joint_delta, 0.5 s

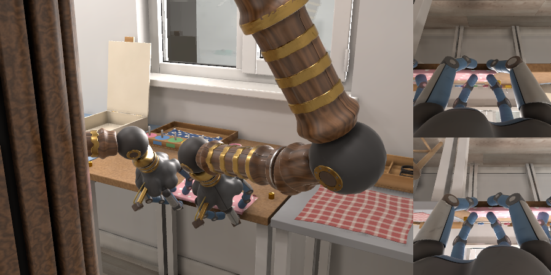R joints 66 34 -134 104 -16 -68 35, 549 -74 4, 64 0 -77, 54 71 46, 37, tips 0 -27 179, 31 0 179, 0 29 179, -30 0 179. L joints -72 -22 30 105 -20 -58 8, 548 109 5, 65 1 -76, -54 70 -45, 38, tips 0 28 179, 29 0 179, 0 -29 179, -28 1 179. Torso joints 502. Base. Camera -431 -568 560, 82 48 -30, 50 -87 0

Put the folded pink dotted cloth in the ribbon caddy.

R499504506510507493493471t500514500i484500499m500484499r515500500 L501502503510506492489462t500479494i474500492m500525492r527499492 B500500500
